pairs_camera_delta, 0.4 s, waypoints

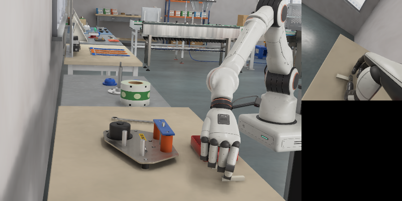R 215 219 1222, -6 98 19, -9 19 -98, 16, tips 24 39 154, 24 92 156, 9 61 105, -14 57 93, -30 55 85. Base. Camera 1347, 6 -97 -23

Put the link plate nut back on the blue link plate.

position x=-1 y=+8 z=+2 rotation rx=+0.0 ry=+0.0 rz=+0.0 grip=-10 thumb thumb_x=+0 thumb_y=+6 thumb_z=+0 index index_x=+0 index_y=-8 index_z=+0 middle middle_x=+0 middle_y=+0 middle_z=+1 ring ring_x=+0 ring_y=-1 ring_z=+0 little little_x=+0 little_y=+0 little_z=+0
